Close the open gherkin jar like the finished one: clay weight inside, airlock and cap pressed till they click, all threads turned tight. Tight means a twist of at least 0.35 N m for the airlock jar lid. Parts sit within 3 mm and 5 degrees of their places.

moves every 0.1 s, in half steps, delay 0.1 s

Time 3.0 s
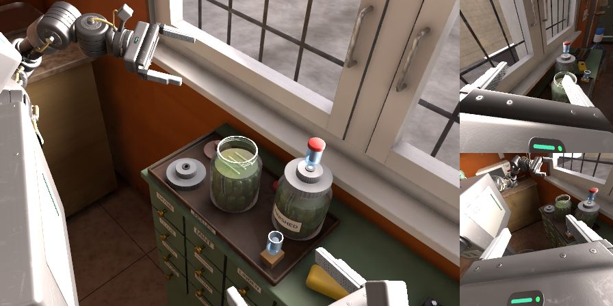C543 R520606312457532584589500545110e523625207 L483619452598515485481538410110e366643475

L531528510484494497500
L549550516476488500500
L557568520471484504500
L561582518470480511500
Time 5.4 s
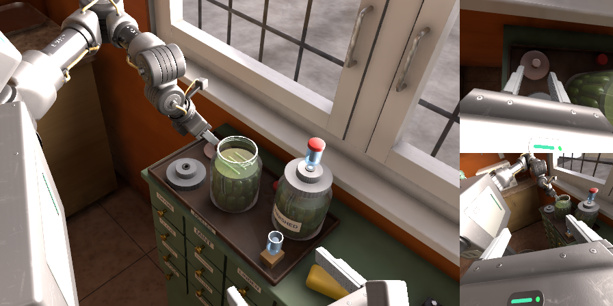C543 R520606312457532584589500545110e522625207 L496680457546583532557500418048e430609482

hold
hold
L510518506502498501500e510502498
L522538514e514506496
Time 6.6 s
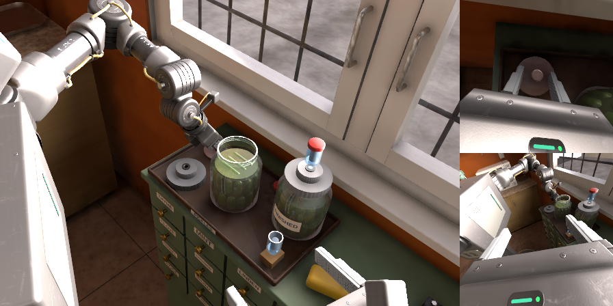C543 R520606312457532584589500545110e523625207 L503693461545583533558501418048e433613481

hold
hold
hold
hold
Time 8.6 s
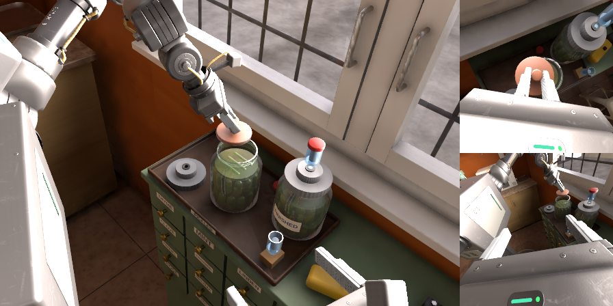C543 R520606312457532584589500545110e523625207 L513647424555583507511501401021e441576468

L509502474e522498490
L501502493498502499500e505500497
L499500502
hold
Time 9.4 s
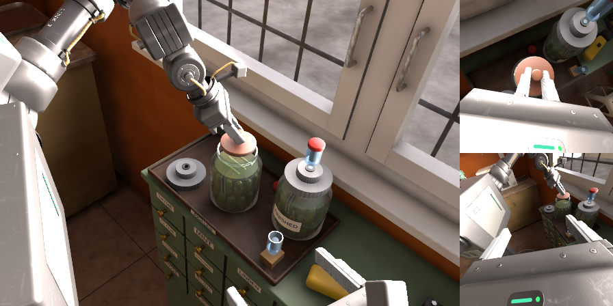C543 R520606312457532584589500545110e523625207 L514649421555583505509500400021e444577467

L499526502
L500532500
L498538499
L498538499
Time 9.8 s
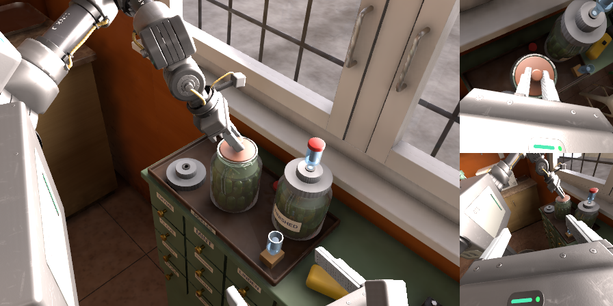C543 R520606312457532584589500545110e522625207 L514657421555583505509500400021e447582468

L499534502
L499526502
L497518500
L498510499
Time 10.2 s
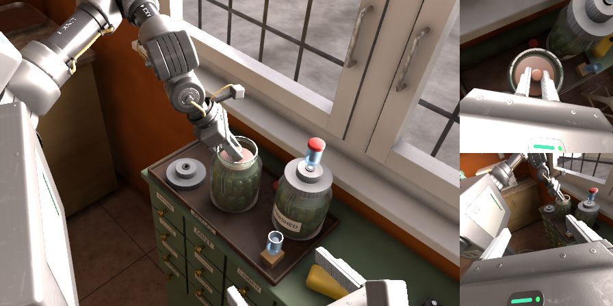C543 R520606312457532584589500545110e522625207 L514662421555583505509500400021e449586469

hold
hold
hold
L500504500502500501511
hold
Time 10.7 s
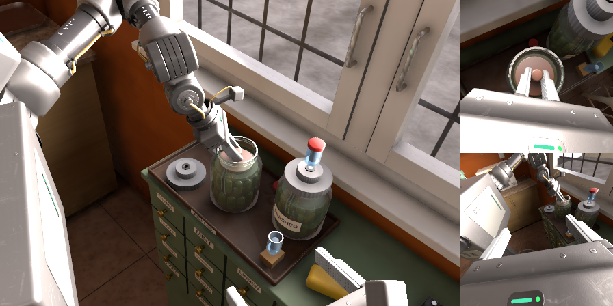C543 R520606312457532584589500545110e522625207 L514663421556583505509500400021e449587469

hold
hold
L500496500
L497478500
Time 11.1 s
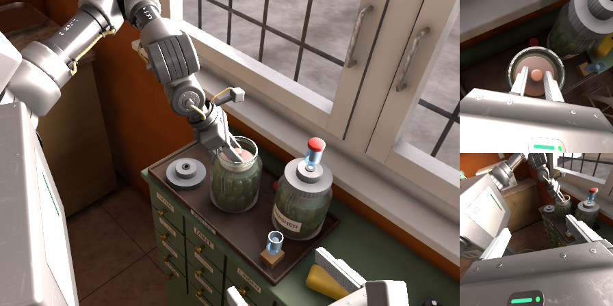C543 R520606312457532584589500545110e522625207 L514664421555583506509501400032e450587468

L494458500499498502500e483466496
L489448501497494503500e479452490
L482448503498490509500e482450487
L462458510498484514500e479446485
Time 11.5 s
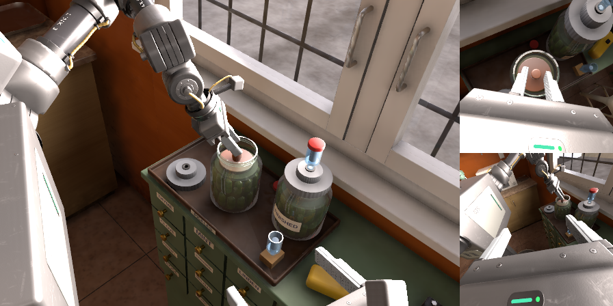C543 R520606312457532584589500545110e523625207 L512654421553585507512500401032e446578467

L443472520496476520521e469440481
L427488527495472525500e461450490
L419502531494470526539e460464497
L422518530492470525500e468484507
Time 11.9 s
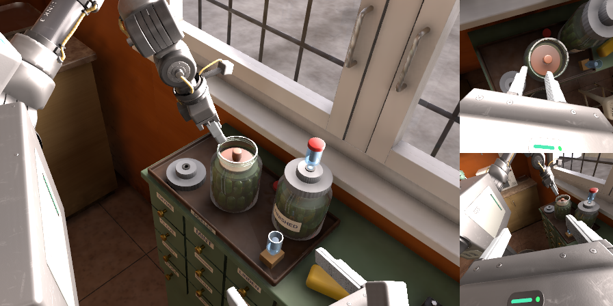C543 R520606312457532584589500545110e523625207 L498651426537592512531500405050e439568465

L431532528491470523530
L444544526491472523500
L455552522489472522500
L465560520487472521500
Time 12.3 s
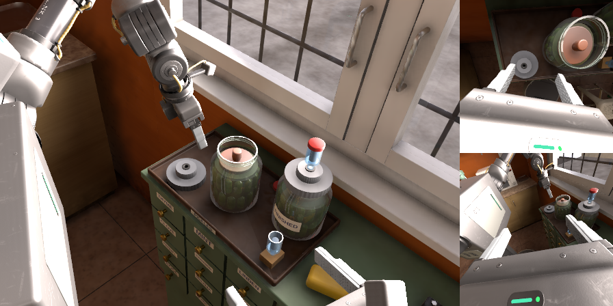C543 R520606312457532584589500545110e522625207 L487657431521597512547500412080e436570467

L474564518487472521500
L482568518486472520500
L489566517486474517500e510544516
L491554513488480514500
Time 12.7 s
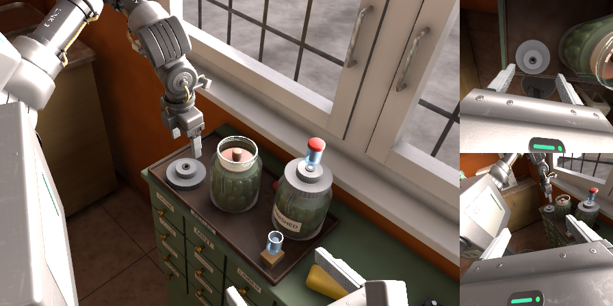C543 R520606312457532584589500545110e522625207 L482671435505600505564500423080e438579471

L495538509492486509500
L497520503
L499506502
hold
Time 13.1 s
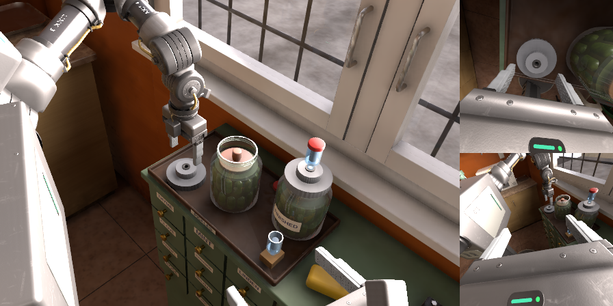C543 R520606312457532584589500545110e522625207 L481678436500600500570500429080e439585473

hold
L500522500
L500544500
L500558500
L500558500
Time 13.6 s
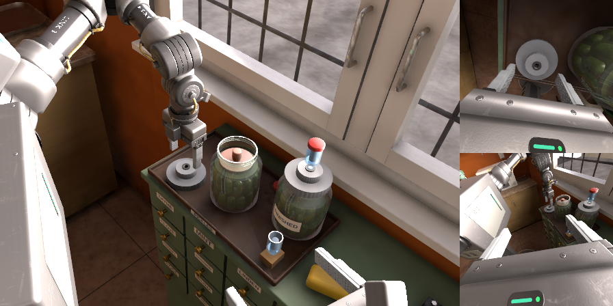C543 R520606312457532584589500545110e522625207 L481684436500600500570500429080e441590474

L500546500
L500532500500500500465
L500516500
hold
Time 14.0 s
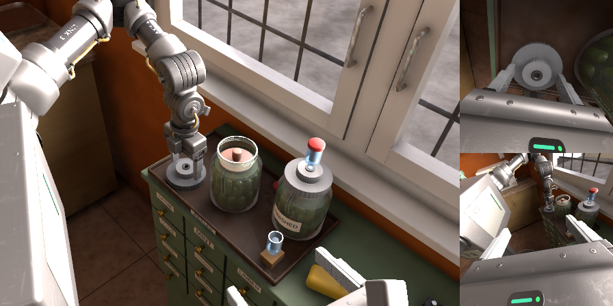C543 R520606312457532584589500545110e522625207 L481692436499600500570500429080e443595474

L500502500
hold
hold
hold
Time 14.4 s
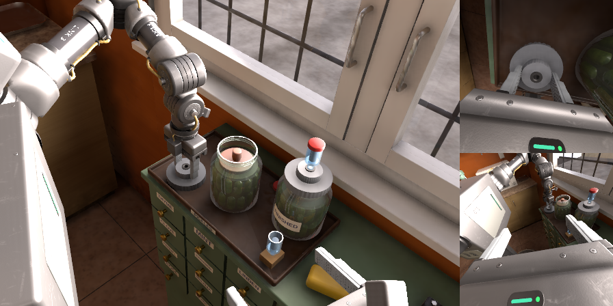C543 R520606312457532584589500545110e522625207 L481693436500600500570500429054e443595475

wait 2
L500478500500498500500
L500456500500496500500e488464495
L500436500500484500500
L498428499500470500500
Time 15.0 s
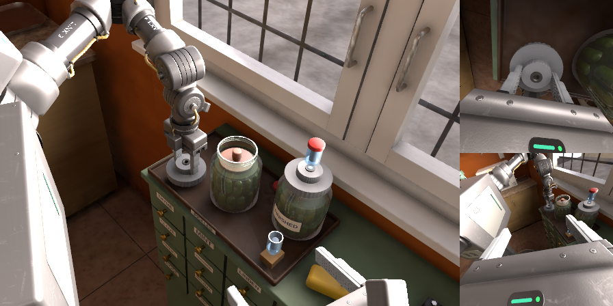C543 R520606312457532584589500545110e523625207 L481685436500600500574500433054e441590474

L500422500500464500500
L502420504500462500500
L503422503500460500500
L504424501500460500500e480452486
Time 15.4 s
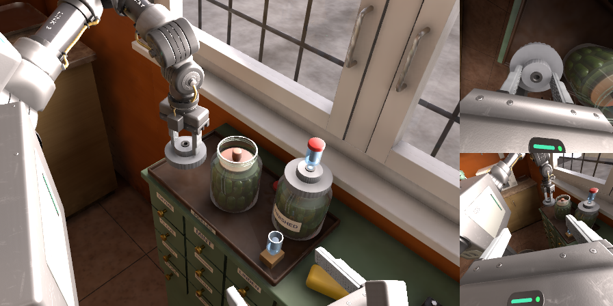C543 R520606312457532584589500545110e523625207 L481669437500600500589500455054e435581473

L508426499500462500500e483446480
L513428498500462503500e489440472
L521434494499460502500e498446469
L526440491500460500500
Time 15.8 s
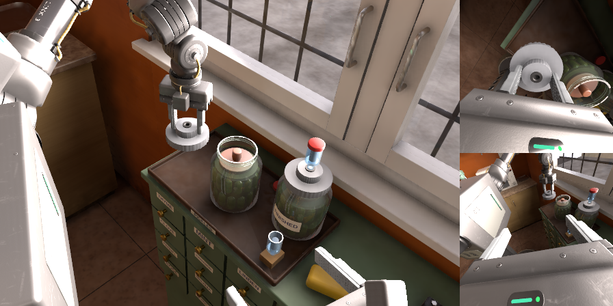C543 R520606312457532584589500545110e522625207 L483656436500600500598500478054e433572469

L536450486500460500500
L544462480500462500500e530468462
L552474473500462500500e540464453
L559484468500460500500e549476455
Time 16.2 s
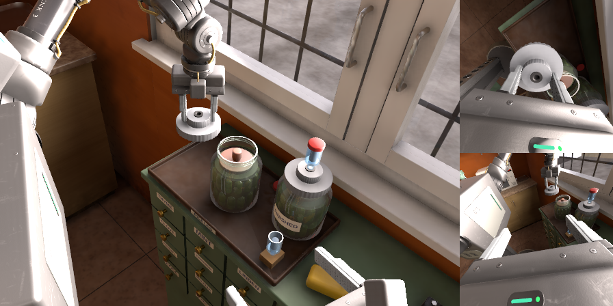C543 R520606312457532584589500545110e523625207 L493646432500600500599500511054e438562460

L562496464500460500500e558492460
L565506464500462500500
L563510467501464498500
L559514468501466498500
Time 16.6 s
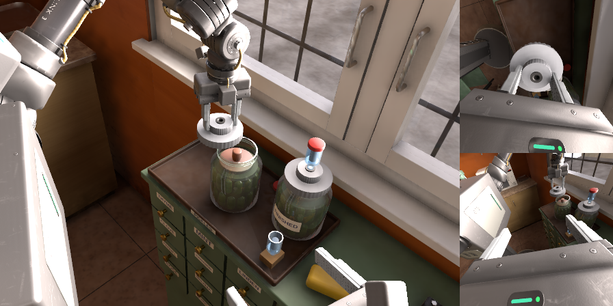C543 R520606312457532584589500545110e522625207 L504646426499600500594501535054e448561454

L545512475498472499500
L531510482498480499500
L515504492
hold
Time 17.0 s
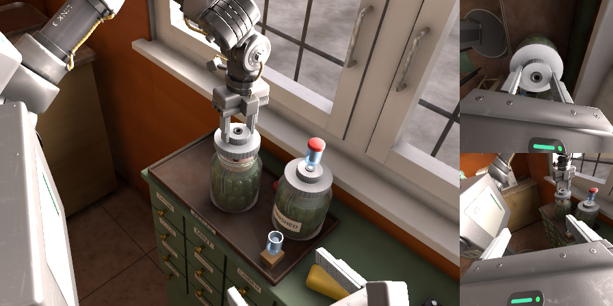C543 R520606312457532584589500545110e522625207 L513648421500600500586500551054e458564448

L498500499500500500500
L498500499
L500502500
L500510500
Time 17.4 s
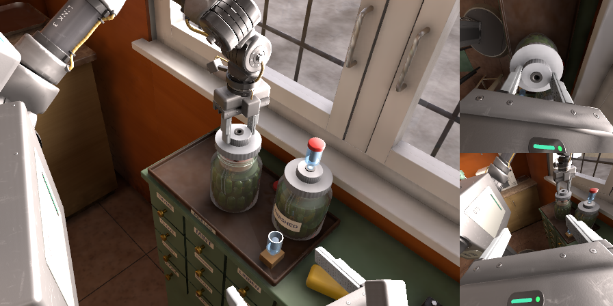C543 R520606312457532584589500545110e522625207 L513648421500600500586500551054e458564448

L498520499
L498522499
L500520500
L500520500
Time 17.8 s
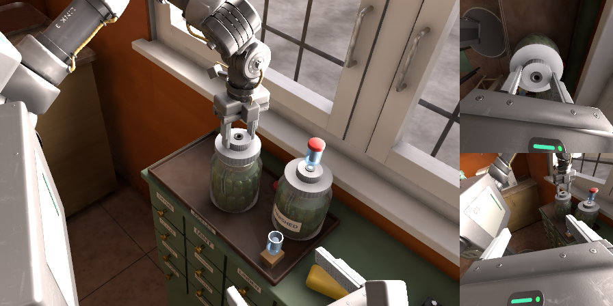C543 R520606312457532584589500545110e522625207 L513652420500600500586500551054e459566449

L499518502
L499512502
hold
hold
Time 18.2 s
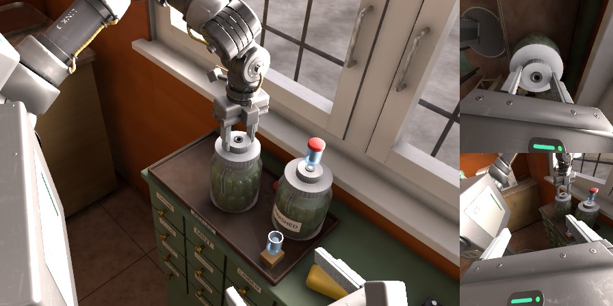C543 R520606312457532584589500545110e522625207 L513654420500600500586500551054e460568449

L500510500500524500500
L500510500500550500500e500494494
L500510500500580500500e499490492
L500510500500600500500e498488490
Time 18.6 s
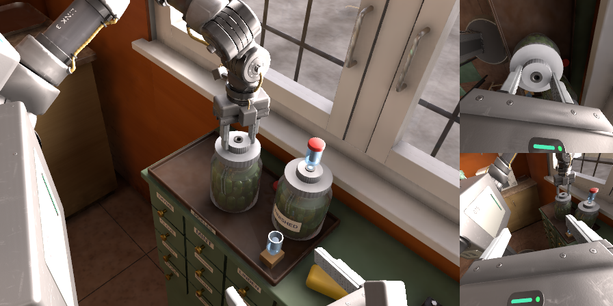C543 R520606312457532584589500545110e522625207 L513654420500600500598500522054e460566448

L500510500500610500500e497488492
L500510500500614500500e498486490
L500510500498614499500e498492493
L500510500498614499500e500504503
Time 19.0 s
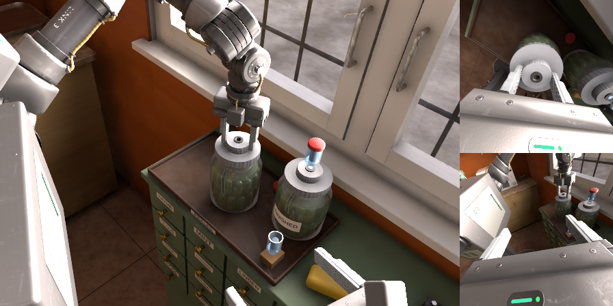C543 R520606312457532584589500545110e522625207 L513654420500600500590500455054e459564446

L500508500498616499500
L500508500498614499500e502506507
L498508499498614499500e501508508
L500508500498614499500e500502503
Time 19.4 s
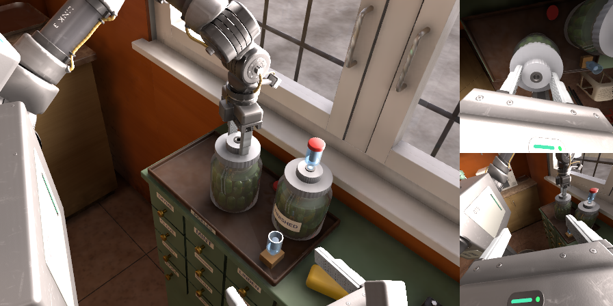C543 R520606312457532584589500545110e522625207 L513654420500600500520500402054e459563446

L500508500497614500500e500504503
L498508499497614500500e500506506
L498508499497614500500e499502502
L500506500499614502500e500506506
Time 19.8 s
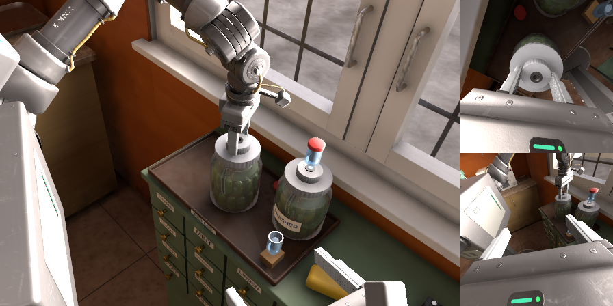C543 R520606312457532584589500545110e522625207 L513654420500600500444500417054e459563445

L498506499499616502500
L500506500499616502500
L500506500499616502500e502506504
L498506499499614502500
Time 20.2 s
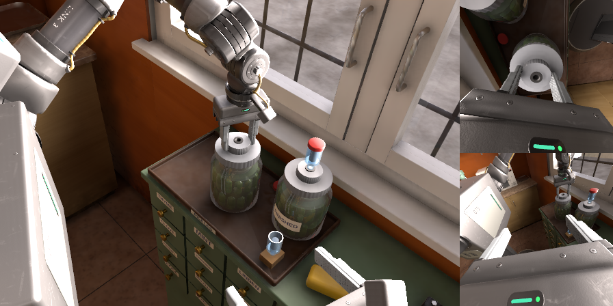C543 R520606312457532584589500545110e522625207 L513654420500600500401500484054e459563446

L500506500499614502500
L500504500499610502500
L500502500499584502500
L500500500500556500513
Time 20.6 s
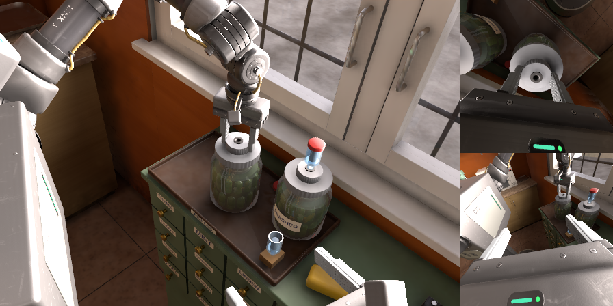C543 R520606312457532584589500545110e522625207 L513655420500600500413500549054e459562445

L500500500500528500500
hold
L497500500499502502500
L497500500500494500500
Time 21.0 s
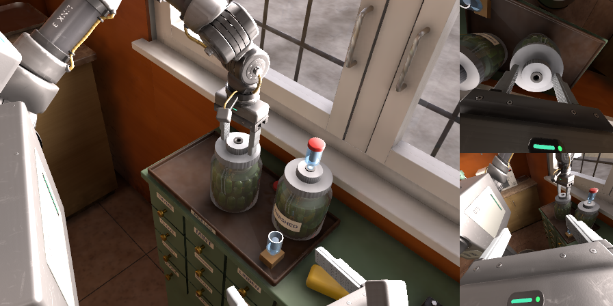C543 R520606312457532584589500545110e522625207 L513655420500600500423500563067e458561444

L500500500500454500500
L500500500500412500500
L500500500500390500500
L499500502500386500500e503514508
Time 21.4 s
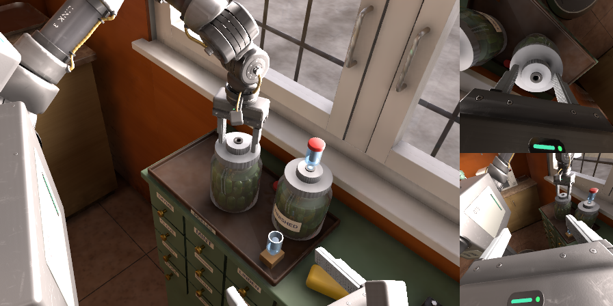C543 R520606312457532584589500545110e522625207 L513655420500600500402500517067e459564446

L499500502499386502500
L500500500499384502500
L500500500502384501500
L500500500502386501500
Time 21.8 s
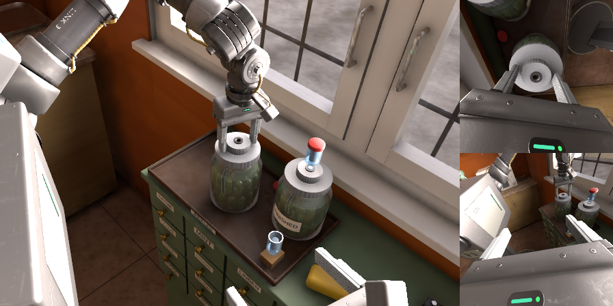C543 R520606312457532584589500545110e523625207 L513655420500600500421499439067e460567449

L500500500500386500500e503512508
L500500500500386500500
L498500499500386500500e502502501
L498500499500386500500e500498497
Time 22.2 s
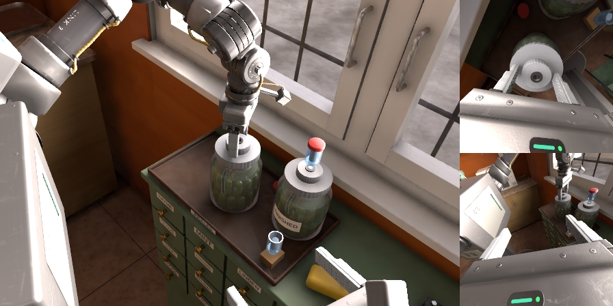C543 R520606312457532584589500545110e522625207 L513655420500600499490499401067e460569450

L500500500502384501500
L500500500500386500500e503506503
L500500500500384500500e498496499
L499500502500386500500
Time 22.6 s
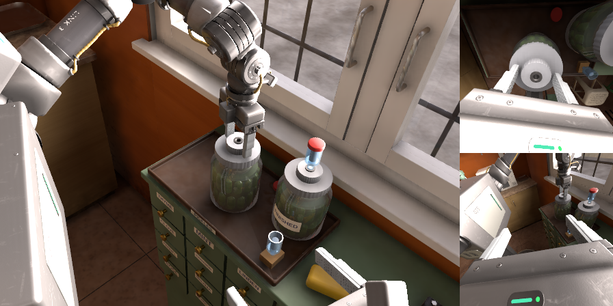C543 R520606312457532584589500545110e523625207 L513655420500600499558500419067e460570450

L499500502500386500500e502502501
L500500500500386500500e500494497
L500500500502384501500
L498500499499386502500e503504500
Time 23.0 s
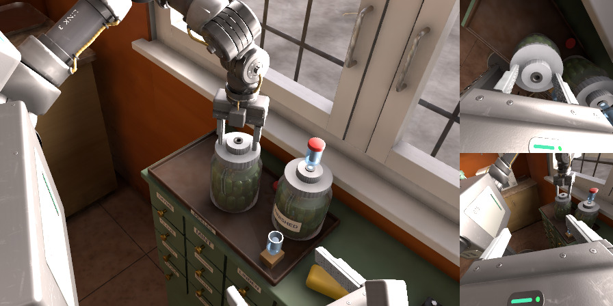C543 R520606312457532584589500545110e522625207 L513655420500600500600500497067e460569450

L500500500500386500500e497496497
L499500502500384500500
L500500500500384500500e502504501
L500500500500386500500e500494497
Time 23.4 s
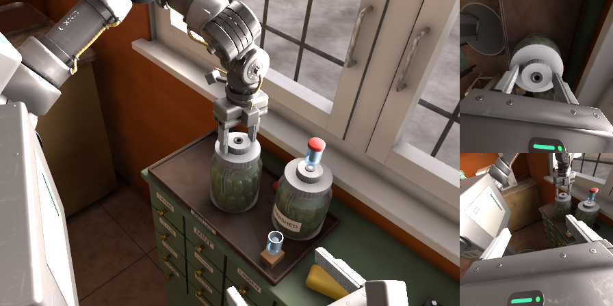C543 R520606312457532584589500545110e523625207 L513655420500600500577500564067e460569450

L500500500500386500500
L498500499499386502500e502508504
L500500500499384502500
L500498503500392500500e498494496
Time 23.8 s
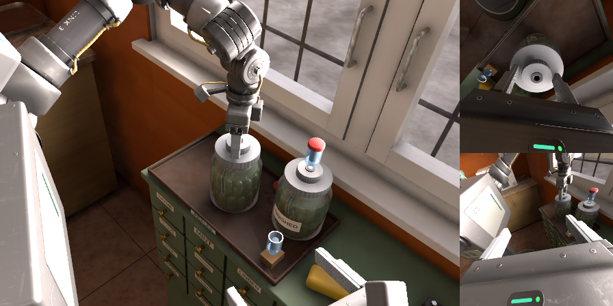C543 R520606312457532584589500545110e522625207 L513655420500600499506501600067e460570451

L500500500500430500500
L498498499
L498500499
L500500500500500500477
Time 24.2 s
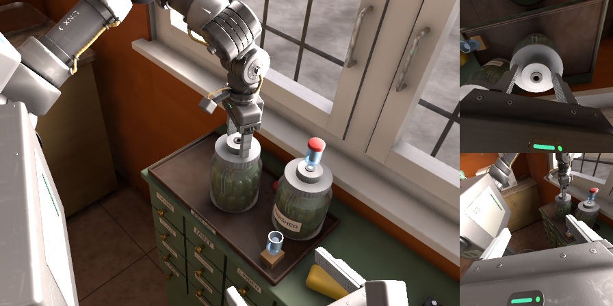C543 R520606312457532584589500545110e523625207 L513655420500600499465500594067e460569450

hold
hold
hold
hold
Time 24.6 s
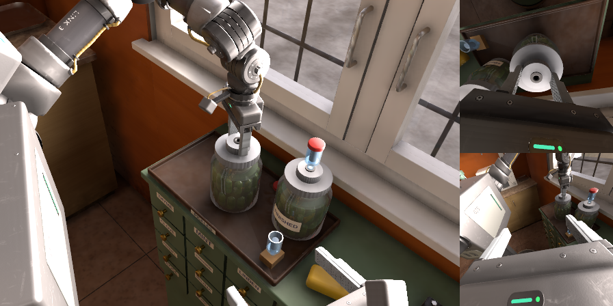C543 R520606312457532584589500545110e523625207 L513655420500600499465500594055e460570450

hold
L500508500500516500500
L500516500500536500500
L500518500500568500500e501496496
L500518500500596500500e501492493
